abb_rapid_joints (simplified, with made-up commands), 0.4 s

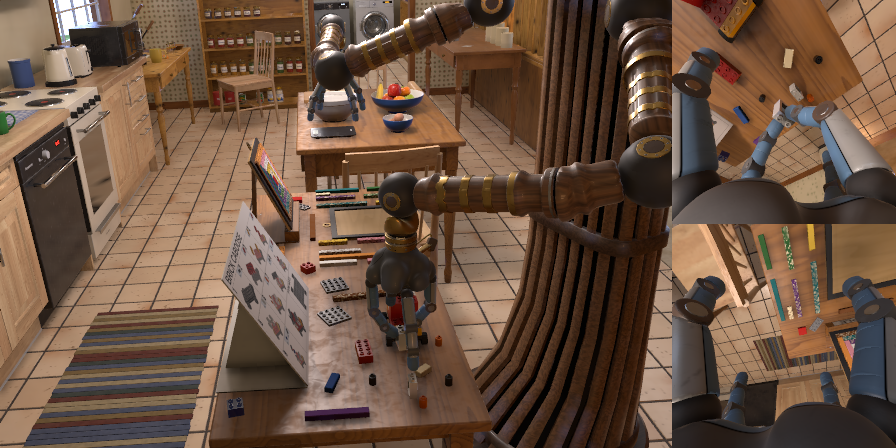R joints 29 66 79 95 -66 -102 -129, 259 -852 1074, 0 0 -100, 98 18 0, 195, tips 0 -110 179, 109 0 179, 0 109 179, -109 0 179. L joints 55 67 -107 104 63 -81 36, 617 243 902, 0 0 -100, -95 31 0, 10, tips 0 16 178, 116 0 177, 0 -14 178, -116 0 176. Torso joints 482. Base. Camera 1150 1199 1598, -36 -85 -39, -91 41 -4
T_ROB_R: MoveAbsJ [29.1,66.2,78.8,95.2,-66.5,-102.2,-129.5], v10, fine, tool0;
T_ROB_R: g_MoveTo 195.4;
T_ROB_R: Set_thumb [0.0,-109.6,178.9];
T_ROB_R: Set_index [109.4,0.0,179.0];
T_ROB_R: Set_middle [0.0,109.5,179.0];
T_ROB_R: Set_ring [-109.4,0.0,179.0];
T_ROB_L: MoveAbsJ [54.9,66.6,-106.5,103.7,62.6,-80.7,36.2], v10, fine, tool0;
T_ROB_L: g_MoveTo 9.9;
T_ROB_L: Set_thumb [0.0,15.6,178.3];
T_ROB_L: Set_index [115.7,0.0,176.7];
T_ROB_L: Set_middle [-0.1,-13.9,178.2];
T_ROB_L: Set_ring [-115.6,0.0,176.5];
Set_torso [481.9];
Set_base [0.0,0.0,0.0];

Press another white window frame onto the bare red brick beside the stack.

T_ROB_R: Set_middle [0.0,109.4,179.0];
T_ROB_L: MoveAbsJ [51.5,64.7,-108.3,113.3,59.6,-85.2,46.0], v300, fine, tool0;
T_ROB_L: g_MoveTo 0.0;
T_ROB_L: Set_thumb [0.0,3.4,171.1];
T_ROB_L: Set_index [115.4,0.0,176.9];
T_ROB_L: Set_middle [0.1,3.6,167.3];
T_ROB_L: Set_ring [-115.7,0.0,176.4];
Set_base [-0.1,-0.1,0.0];
